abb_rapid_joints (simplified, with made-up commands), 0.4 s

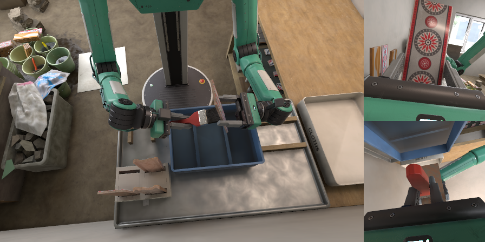R joints 28 7 -21 98 71 -86 130, 571 31 990, -1 88 -47, -100 0 1, 19. L joints 17 12 1 93 115 -85 109, 560 134 1040, 1 -97 24, -100 -1 0, 75. Torso joints 696. Base. Camera 815 12 1570, -40 0 -92, 7 100 -3
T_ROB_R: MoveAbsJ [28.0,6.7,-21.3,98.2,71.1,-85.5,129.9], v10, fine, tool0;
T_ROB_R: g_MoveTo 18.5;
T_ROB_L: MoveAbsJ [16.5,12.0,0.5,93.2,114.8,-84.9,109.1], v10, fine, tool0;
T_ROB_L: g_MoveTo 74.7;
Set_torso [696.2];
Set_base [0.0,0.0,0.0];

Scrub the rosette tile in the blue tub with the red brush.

T_ROB_R: MoveAbsJ [35.1,8.0,-18.0,101.9,75.6,-91.7,138.4], v300, fine, tool0;
T_ROB_R: g_MoveTo 0.0;
T_ROB_L: MoveAbsJ [16.5,11.9,0.5,93.2,114.8,-84.8,109.1], v10, fine, tool0;
T_ROB_L: g_MoveTo 64.6;
Set_base [0.0,-0.1,0.0];
